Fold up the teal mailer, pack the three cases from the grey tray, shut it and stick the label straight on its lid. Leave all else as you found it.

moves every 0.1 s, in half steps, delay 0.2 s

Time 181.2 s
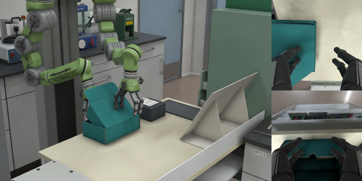C519 R453683683532591472567499575079t518453647i518547647m482548646r482452647e365647732 L489664655494600494575500433091t518555646i518448647m482444646r482555646e470614733

R437486557508500512500 L492532508506500494500i500494499
R439476551514500516500 L494532506504500496500i500499500m500502500
R456464531518500520500m500500499 L498532504i500501501
R478458510518500520500 L500530504i500503501
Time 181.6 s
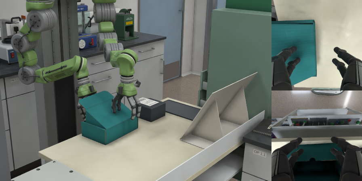C519 R442681692526594476566500575079t518453647i518547647m482548647r482452647e356643734 L487670657499600498574500433101t518555646i518437645m482444646r482555646e469616732

R494470502512500514500 L502518502i500505502
L504508502i500507502m500501501
Li500507502
Li500509502
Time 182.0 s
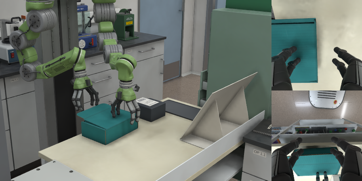C519 R437674695516598486566500575079t518453647i518547647m482547646r482452647e362641733 L486674657498600499575501433101t518555646i518438646m482444646r482555646e468617732

Li500509501
R498496498 L502502502i500509501m500501500
R492478484508494508500 Li500509501
R490464466514490518500 Li500509501
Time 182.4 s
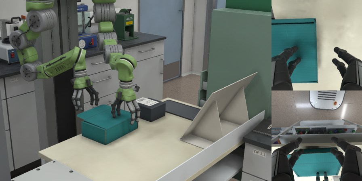C519 R437674695515598486566500575079t518453647i518547647m482548646r482452647e362640733 L486674657498600499575501433097t518555646i518442646m482445647r482555646e468617733

R509474446516492520500
R527494436514498518500 Li500508501
R529510452508500512500
R522520480504500506500e530494478 L502500502498500498500
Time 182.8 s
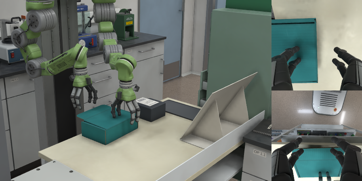C519 R437669686504600497563500578079t518453647i518547647m482548646r482452647e377633727 L486674657498600499575500433094t518555646i518445647m482446647r482555646e468617732

R512518496 L488486512496494492500
L478472514492490484500i500505500
R498504506 L494474488488492482500i500499500
R498502504r500500499 L517482452486498482500i500495499
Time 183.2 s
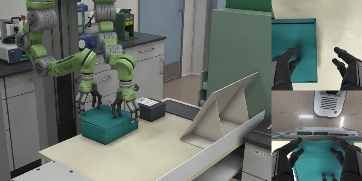C519 R441673681500600500563500578079t518453647i518547647m482548646r482452647e381632724 L485673658502600497577497436088t518555646i518450647m482446647r482555646e465619736

R502504500 L529496434486500484500
R504506498 L529508438488500486500
L518520464492500492500i500498500
R500504502 L506528490496500496500
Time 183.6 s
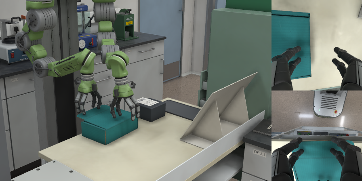C519 R441673681500600500563500578079t518453647i518547647m482548646r482452646e381633724 L488670648515598488576481438092t518555646i518447647m482446647r482555646e465617730

R494514506 L500522504
R492526508
R490534508
R490540508m500500501r500500501 Li500497500m500498500
